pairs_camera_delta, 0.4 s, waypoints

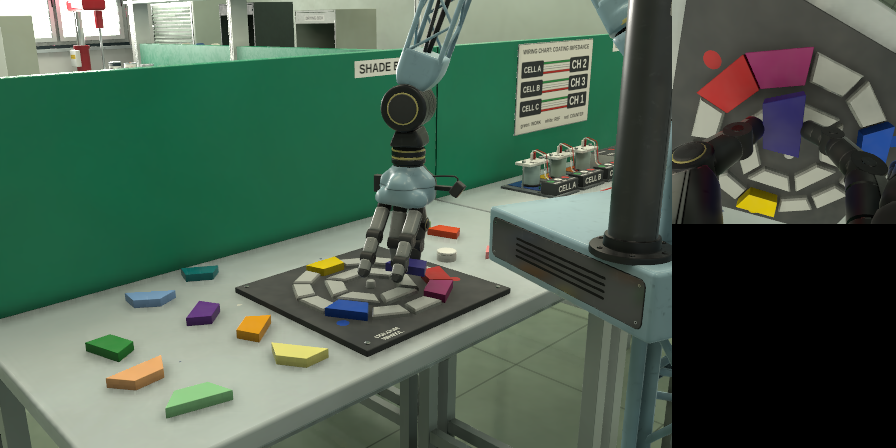R 132 62 1288, 2 96 28, -45 26 -85, 37, tips 0 -33 177, 30 125 157, 0 27 179, -30 125 157. Base. Camera 496, -3 -96 -29

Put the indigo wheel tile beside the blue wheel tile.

position x=-36 y=+41 z=-85 rotation rx=-1.4 ry=-33.1 rz=-9.6 grip=-15 thumb thumb_x=+0 thumb_y=+6 thumb_z=-1 index index_x=+0 index_y=+1 index_z=+0 middle middle_x=+0 middle_y=-12 middle_z=-4 ring ring_x=+0 ring_y=+1 ring_z=+0 | base forward=+0 left=+0 turn_left=+0.0
